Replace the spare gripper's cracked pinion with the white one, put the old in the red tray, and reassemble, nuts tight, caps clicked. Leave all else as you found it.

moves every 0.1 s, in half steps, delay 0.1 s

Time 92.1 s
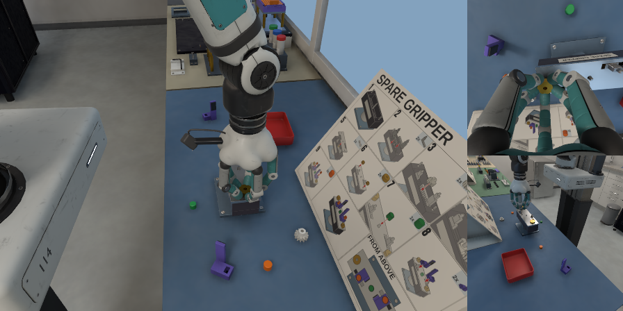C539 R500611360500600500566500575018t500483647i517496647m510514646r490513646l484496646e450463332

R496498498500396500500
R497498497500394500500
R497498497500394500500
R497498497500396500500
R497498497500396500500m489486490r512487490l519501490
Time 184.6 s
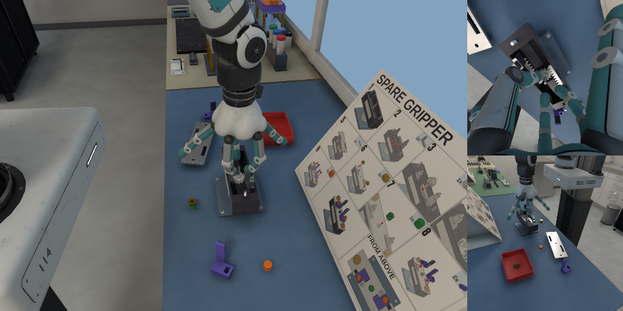C539 R497608379500600500521500402030t500478647i609465633m514519647r486518647l387464629e448465340

R477472491500474500500
R459486485500456500500
R446500480500436500500i504499496
R441508479500420500500
R442516478500412500500i503499498
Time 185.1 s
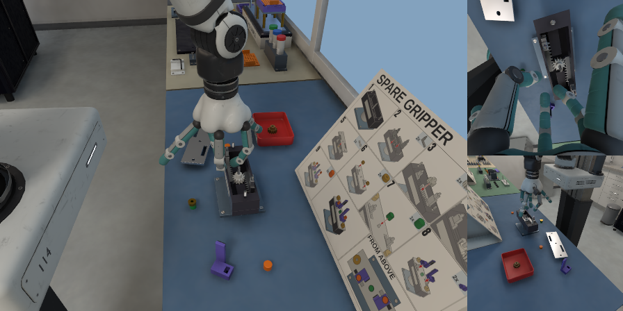C539 R486606376501600500563500422029t500478647i608465633m513518647r487518646l387464629e441460336

R445524478500410500500
R451532481501412502500i504499496
R455538483498414501500
R462546485498424501500
R473550489500438500500
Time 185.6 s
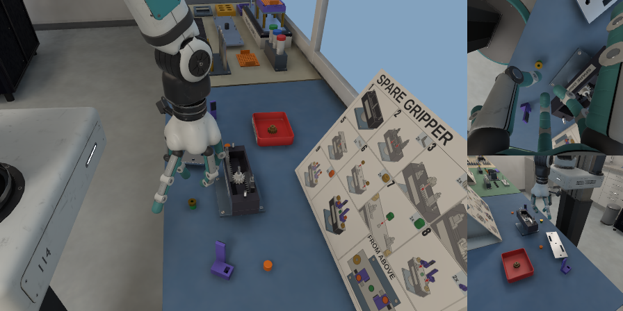C539 R473615371500600500600500490029t500478647i612464629m513518647r487518646l387464629e441461339

R486542493500460500500
R493530495500482500500
R497516497
hold
hold
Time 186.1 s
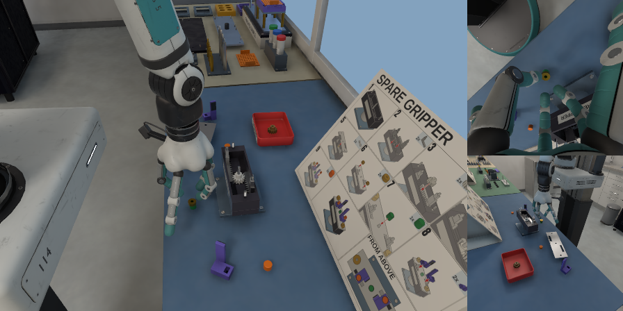C539 R471623371500600500600500509029t500478647i613463629m513518647r487518646l387464629e445465344

hold
R499512498
R499526498
R500532500501498502500
R499528498
R499520498
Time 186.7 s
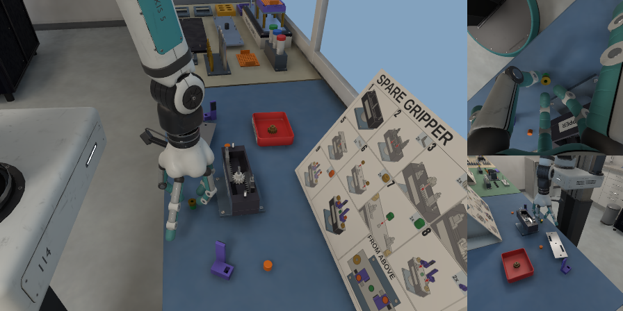C539 R471628371500600500600500509029t500478647i613463629m513518647r487518646l387464629e450469348

R499512498
hold
hold
hold
Rt500504500m497496500r502498500
Rt500505500m497495500r503496500
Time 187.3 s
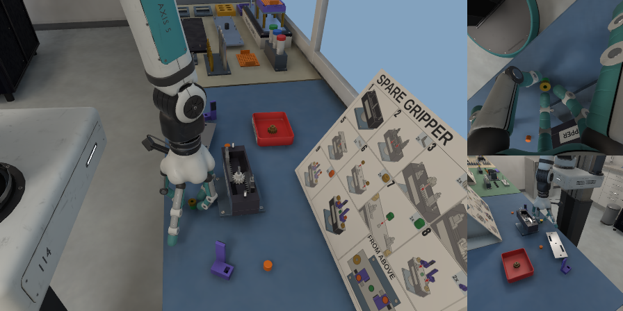C539 R471630371500600500600500509027t500479647i613463629m513517647r487518646l387464629e451470350

Rt500505500m496495499
Rt500505500m496495499r503496500
Rt500505500m496495500r503496500
Rt500506500r503496500
Rt500502499m499499499r501499499
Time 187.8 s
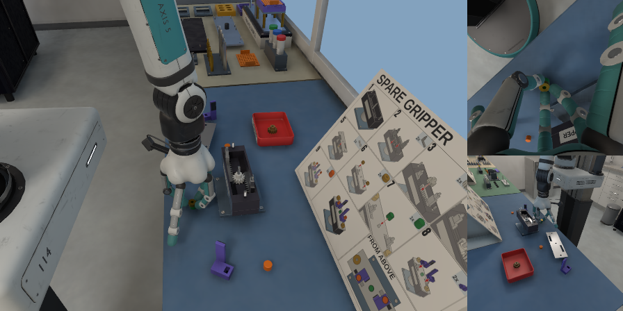C539 R471630371500600500600500509014t500485648i613463629m508511648r490513647l387464629e451470349

Rt500505496i498501502m497496496r503497497l502501502
Rt500507495i494502505m496494495r504495496l506502505
Rm496495496
Ri494502505l506502505
Ri494502505l506502505
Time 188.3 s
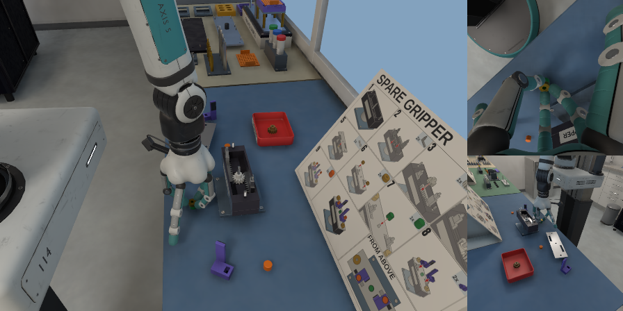C539 R471630371500600500600500509013t500486646i607465634m508511646r491513646l393466634e451470350

R499494498i494502505l506502505
R499484498i494502504l506502504
R502470499500508500500i494502504l507502504
R510456502500522500500i493502504l507502504
R522442505500544500500i493502504l507502504
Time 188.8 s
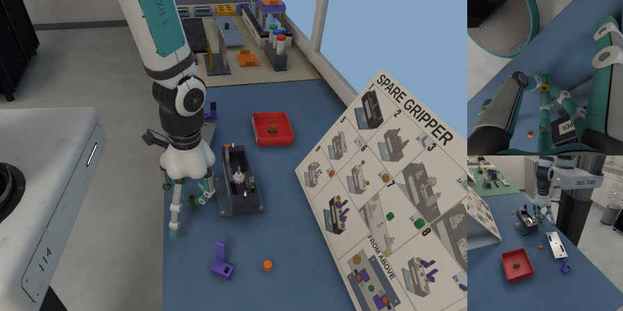C539 R472625371500600500600500502013t500486646i598468641m508511646r491513646l403469641e447467346

R537430510500570500500i493502504l507502504
R546424514500588500500i494502503l506502503
R548426514500594500500
R550432516500596500500
R553438516500592500500
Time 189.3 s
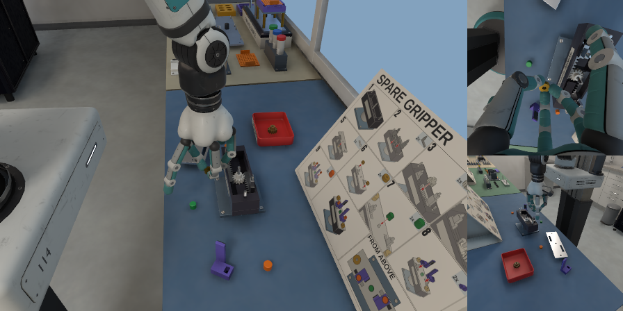C539 R484606375500600501573501431013t500486646i590471645m508511646r491513646l410471645e440460335

R553452516500582500500
R550470516500566500500
R539498512500552500500
R528526508500542500500
R515540503500532500500
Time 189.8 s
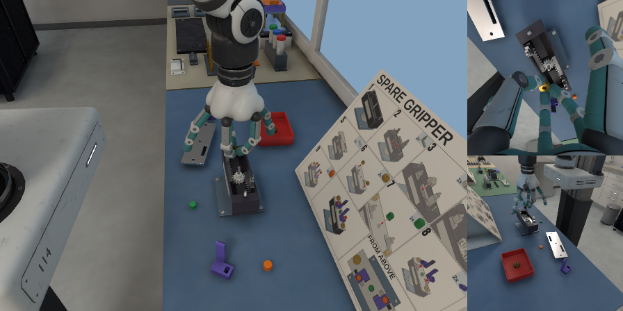C539 R496602379500600500522501403013t500486646i590471645m508511646r491513646l411471645e444462337

R506538501499518498500
R499526498
R497512497502502499500
R497502497
hold
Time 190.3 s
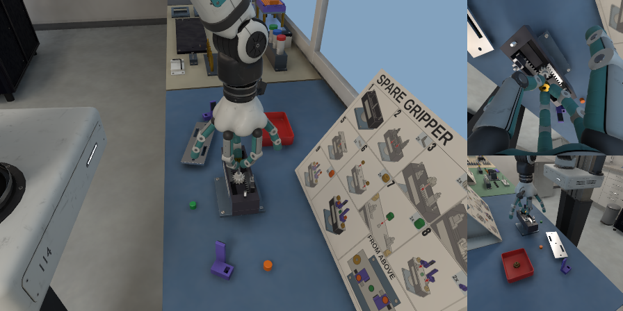C539 R497608379500600500514500401013t500486646i590471645m508511646r491513646l411471645e448465340

hold
R500506500
R502514499
R502514499
R499510498
R499508498
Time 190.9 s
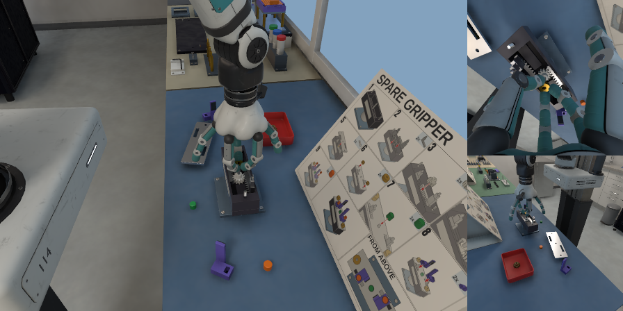C539 R498611380500600500514500401013t500486646i590471645m508511646r491513646l411471645e450466341

R497506497
hold
Rt500506497m496496498r505495497
R499498498
hold
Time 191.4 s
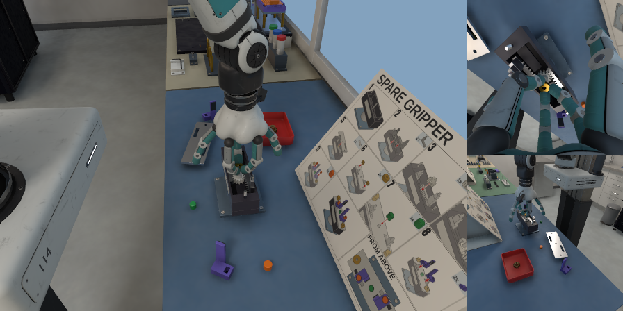C539 R497612379500600500514500401013t500486646i590471645m508511647r491513646l411471645e451467342

R499500498
R499504498
R499508498
R499512498
R499512498
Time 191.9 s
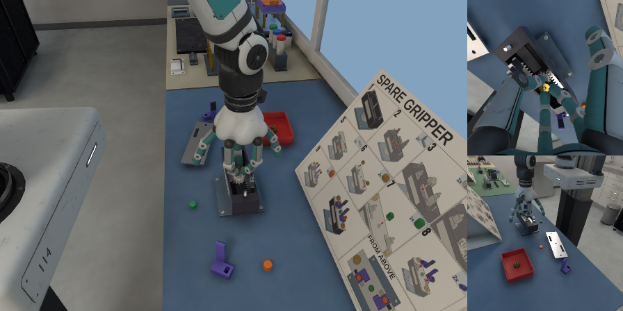C539 R498614380500600500514500401013t500486646i590471645m508511647r491513647l411471645e452468343

R499510498
R497510497
hold
hold
hold
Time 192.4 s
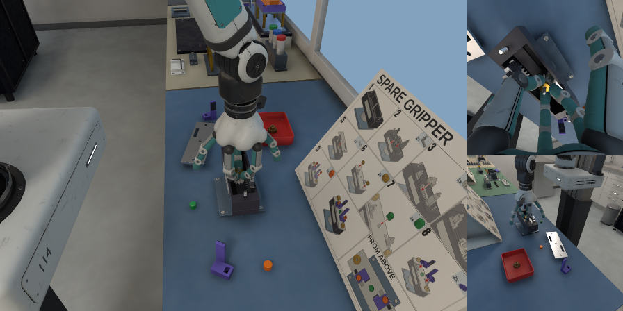C539 R498616379500600500514500401013t500486646i590471645m508511647r491513647l411471645e453469344

R499500498
Rt500504498m497497498r503497498
Rt500501499m499499499r501499499
Rt500499500m500501500r500501500
hold
Rt500499500m501501500r500501500
Rt500499500m501501500r499501500
Rt500497500m502503500r498502500
Rt500494500i508497496m504505500r496505500l492497496
Ri513496492r497504500l487496492
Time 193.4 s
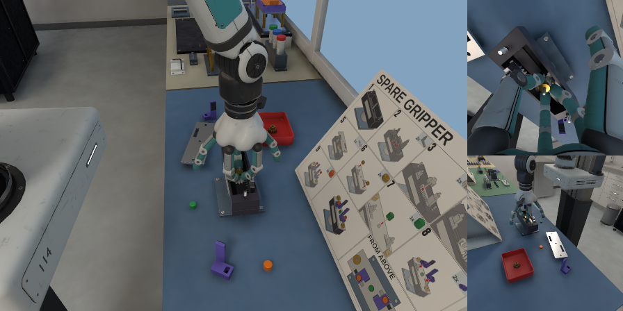C539 R498617380500600500514500401020t500482647i590471645m509514647r489515647l410471645e453469344

Ri513496492m504504500r499502500l487496492
Ri513496491m504504501l487496491
Ri510497493l490497493
R499496498i508497493m504503501l492497493
R499484498m505503502l495498496
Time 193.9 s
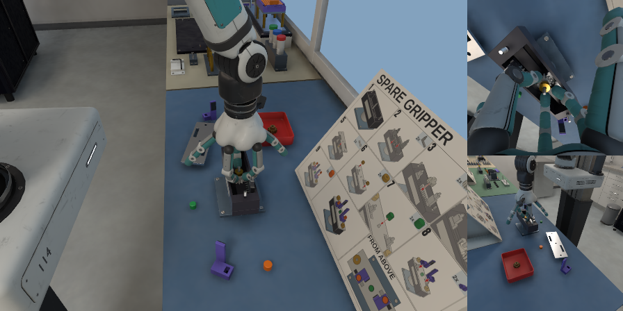C539 R497616380500600500514500401027t500478647i610465632m511517646r487518647l391465633e453469344

R499470498i502499498
R497460497i502499498m502501501
R497456497498498501500i504499496m499499500
R498460501498486501500
R498466507500472500500m498499499
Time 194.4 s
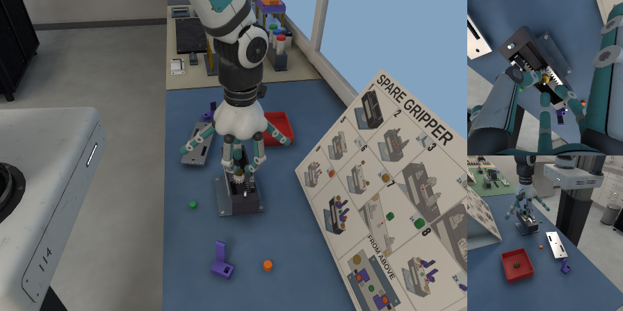C539 R497608380500600500516500401029t500478647i610464632m515519647r487518647l387463629e448465340

R496474514500458500500i504499496
R495480519500446500500
R496486527500432500500
R494490531500422500500
R493494532500414500500
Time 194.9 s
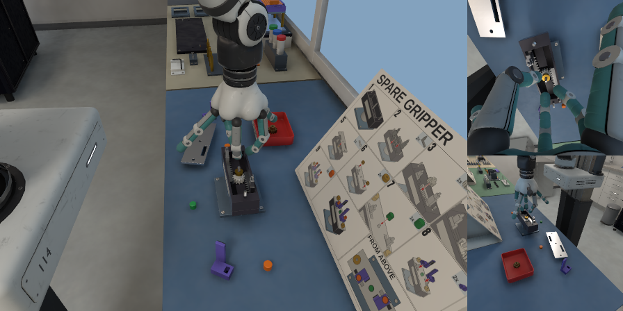C539 R497603385500600500561500420028t500478647i611464631m513518646r487518647l387463629e446464341

R496496532502410499500
R494500531501414502500
R493504529501422502500
R493510526500432500500
R497514521500444500500
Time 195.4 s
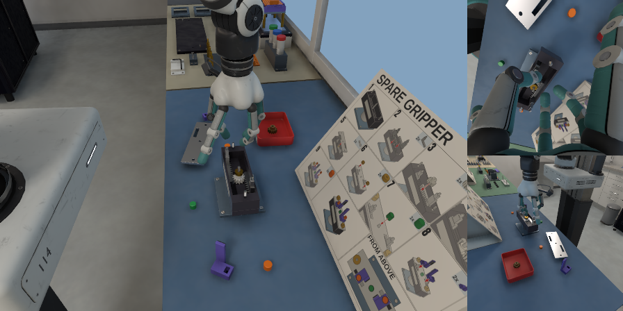C539 R496603394500600500599500485028t500478647i611464631m513518646r487518647l387463629e447466345

R497522513500458500500
R498530507502470499500
R497532503502484499500
R499528498
R499518493
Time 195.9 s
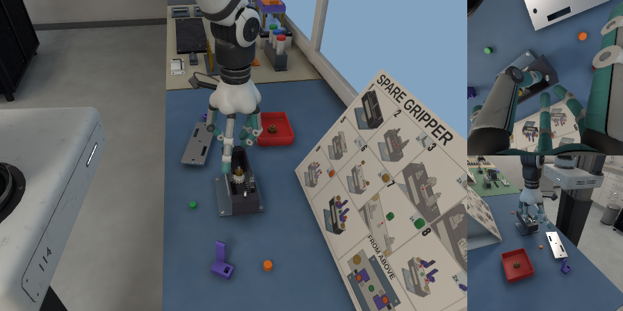C539 R495610397500600500599500515028t500478647i611464631m513518646r487518647l387463629e450470350

R500504484
R500498482
R500498482
R500498484
R502498483
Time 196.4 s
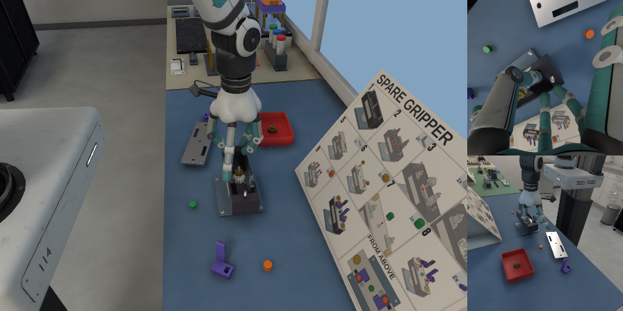C539 R496612394500600500599500514028t500478647i611464631m513518646r487518647l387463629e451469349

R500498482
R500498482
hold
hold
hold
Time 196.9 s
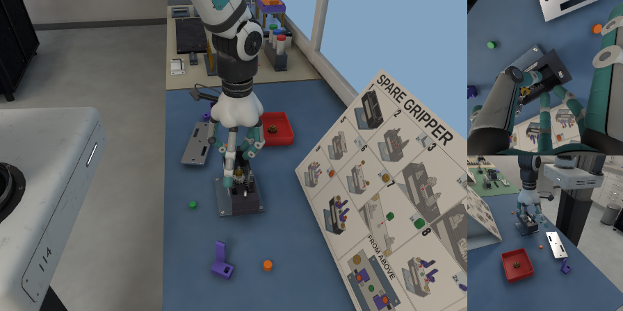C539 R496612391500600500599500514028t500478647i611464631m513518646r487518647l387463629e451469347

R499484498t500498500m501501500r499501500
R499470498t500495500m503504500r497504500
R496466501t500492500m505507500r495507500
R491468508500502500500t500490500m506509500r493509500
R479476525500506500500t500489500m507509500r493509500
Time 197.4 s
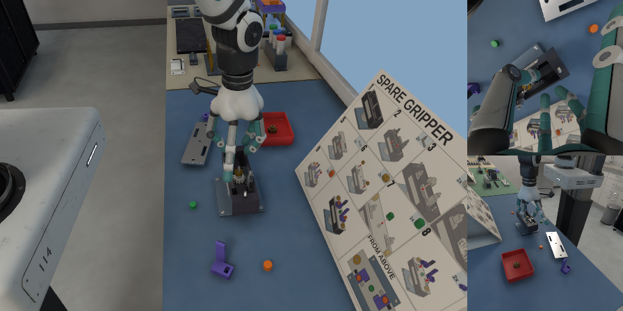C539 R496607391500600500599500514040t500471647i611464631m516523646r484523647l387463629e447466345

R468486545500508500500t500489500m507509500r493509500
R455498561500512500500t500489500m507509500r493509500
R448506572500516500500t500491500m506508500r494508500
R445514577501520502500t500495500
R445522575501520502500
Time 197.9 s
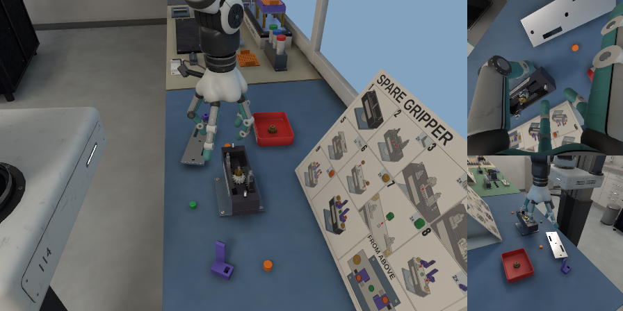C539 R486606406500600499600500503073t500455647i611464631m526536646r474536647l387463629e443468353

R448532572502520499500
R453540565502518499500
R463546549501514502500
R474548532501510502500
R486542514
